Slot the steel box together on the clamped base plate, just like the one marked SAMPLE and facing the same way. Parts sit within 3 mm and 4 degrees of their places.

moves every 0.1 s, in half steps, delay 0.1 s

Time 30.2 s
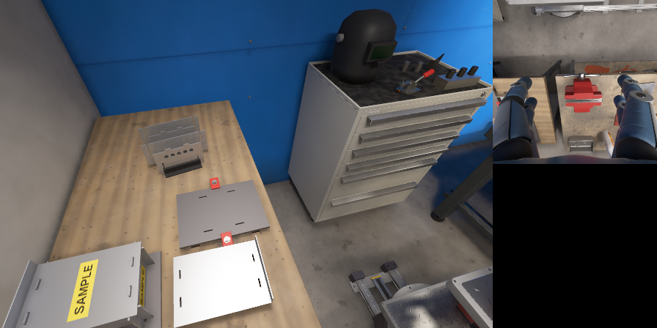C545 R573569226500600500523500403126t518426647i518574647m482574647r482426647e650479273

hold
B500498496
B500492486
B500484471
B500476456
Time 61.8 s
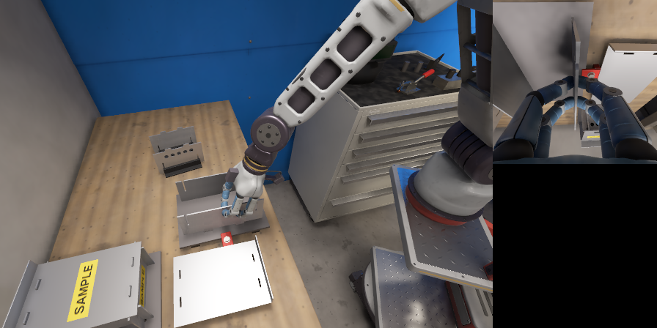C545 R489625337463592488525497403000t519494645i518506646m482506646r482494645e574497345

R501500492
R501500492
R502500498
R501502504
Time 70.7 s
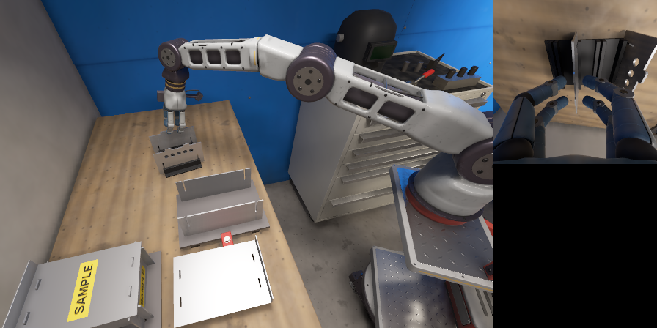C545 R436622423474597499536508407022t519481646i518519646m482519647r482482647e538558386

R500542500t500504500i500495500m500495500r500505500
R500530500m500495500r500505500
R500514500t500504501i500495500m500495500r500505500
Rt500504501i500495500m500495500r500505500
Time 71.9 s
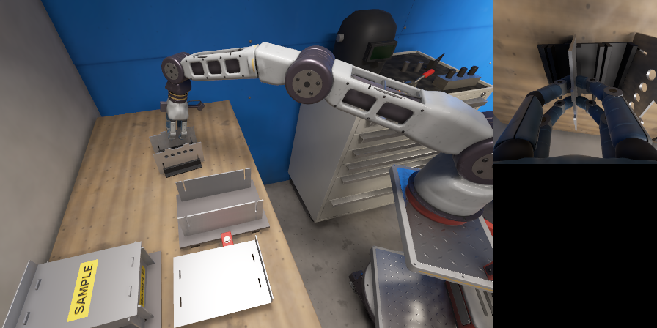C545 R436630423474597499536508407000t519494646i518506646m482506646r482494646e538560386

hold
Ri500462471r500540469
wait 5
R500468502
R500438502502500502500
R500406500503500506500
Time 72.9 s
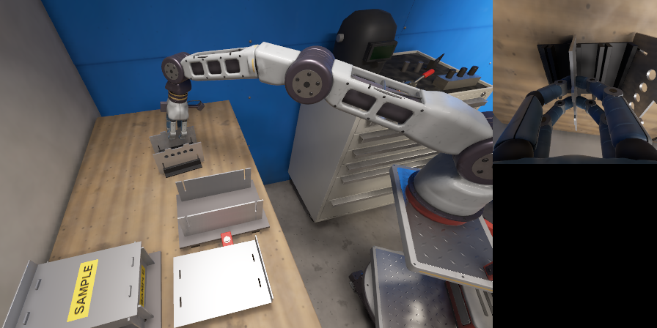C545 R436629423475597499536508407000t519494645i518506646m482506646r482494646e538560386

R502392498503502508500
R503384495501506508500
R504390487501510504500
R506416468499520496500
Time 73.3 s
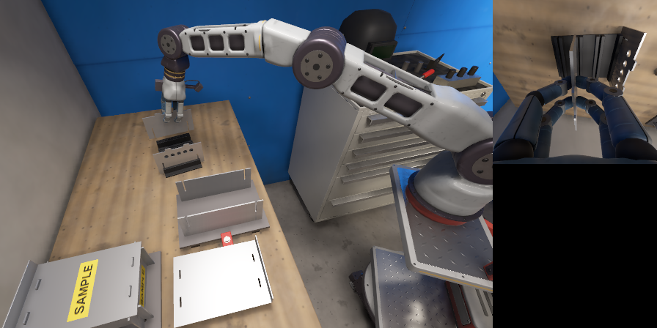C545 R436608422470595501534512407000t519494645i518506646m482506646r482494646e541548384

R511444451496530491500
R515472438497538492500
R519490436497540496500
R520496431500540500500
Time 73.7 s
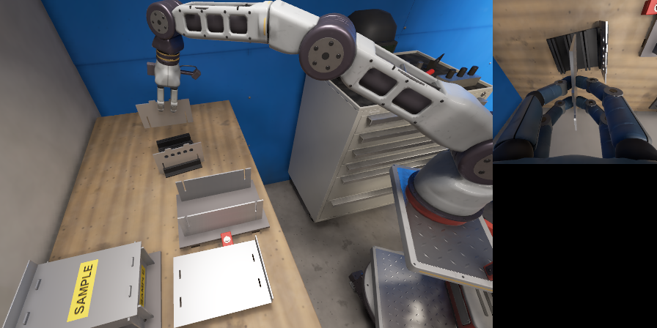C545 R439596413475597506512509401000t519494645i518506646m482506646r482494646e544536376

R519500436500540500500
R517498438500540500500
R515498440500540500500
R515498440500540500500
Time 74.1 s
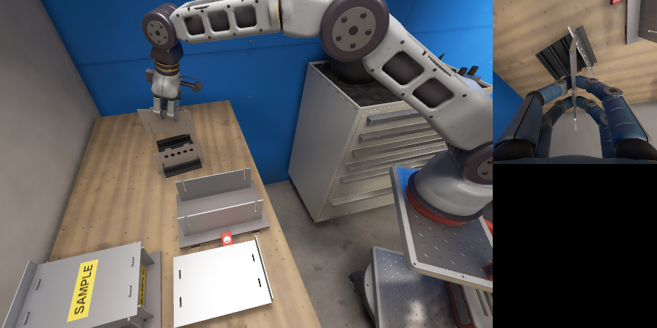C545 R442596401477597511488509401000t519494645i518506646m482506646r482494646e547527369

R515498440500540500500
R516498442500542500500
R516498442500542500500
R516498442500540500500
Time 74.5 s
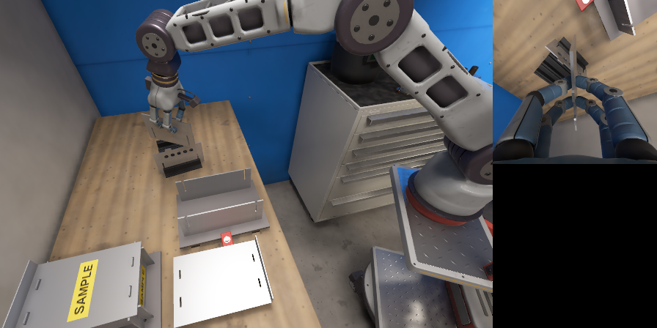C545 R445596389481597517460508409000t519494645i518506646m482506646r482494646e549522361

R516498442500540500500
R516500442500540500500
R516500442500540498500
R515498440500540500500
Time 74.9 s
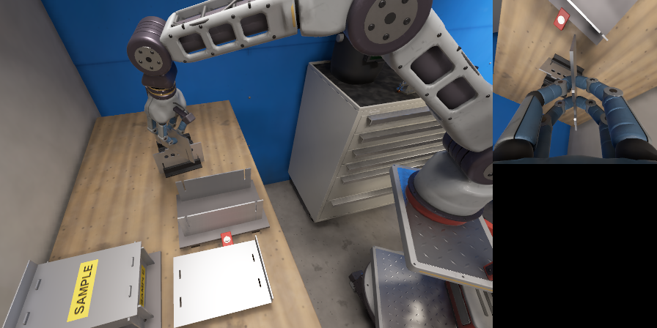C545 R449596378486597522436508424000t519494645i518506646m482506646r482494646e549520354

R515498440500540500500
R517498438500540500500
R517500438500540500500
R516500434500540500500
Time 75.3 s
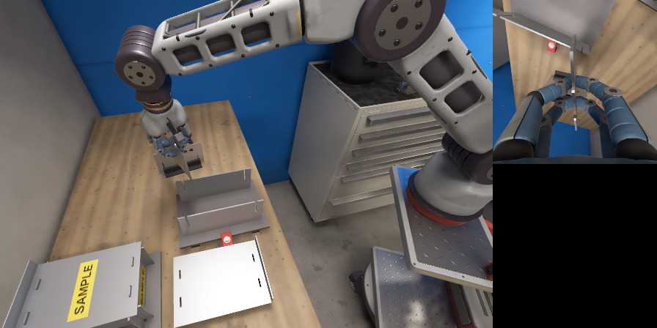C545 R452596366493597525417508444000t519494645i518506646m482506646r482494646e549520347

R518500432500540500500
R519504427500540500500
R521512427500536500500
R515526440500522498500
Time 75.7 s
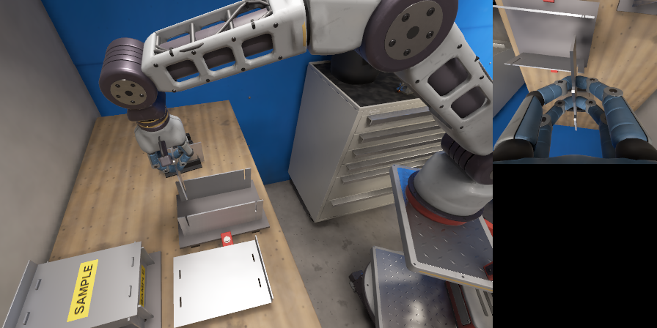C545 R456597352500597526405508470000t519494645i518506646m482506646r482494646e548521341

R511534461
R505526483
R503508493
hold
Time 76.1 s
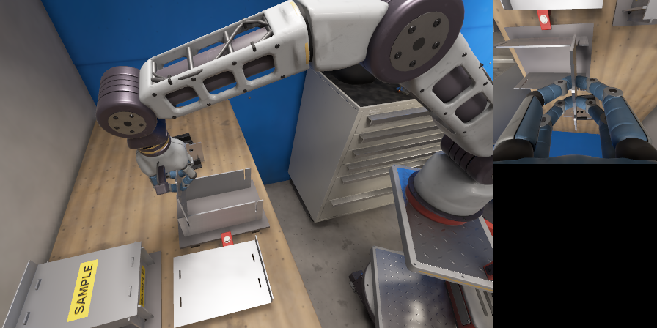C545 R458603343503597525403509479000t519494645i518506646m482506646r482494646e548522336

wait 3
R500498500
R500500500
hold
hold
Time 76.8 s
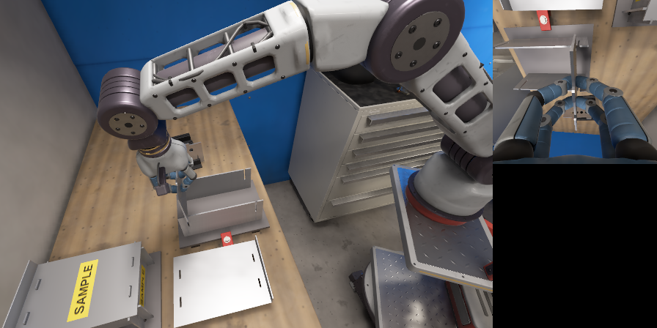C545 R458603343503597525403509479000t519494645i518506646m482506646r482494646e548522336

hold
R500498500500500502500t499526483i500461470m500461472r500540470
R498500500501500506500
R498502500500498510500
R498506500499498508500
R500508500
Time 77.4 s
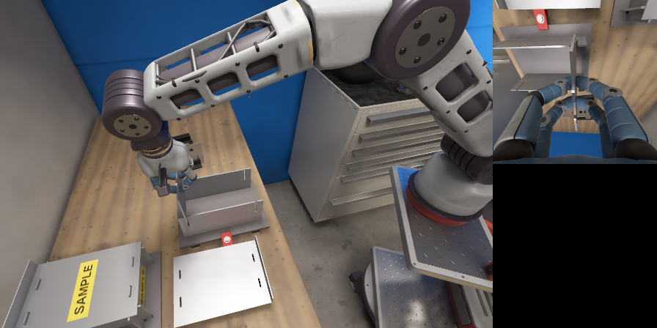C545 R458604343500597525402505479000t518494645i518506646m482506646r482494646e549521336

R500512500
R500510500
R500510500
R500506500
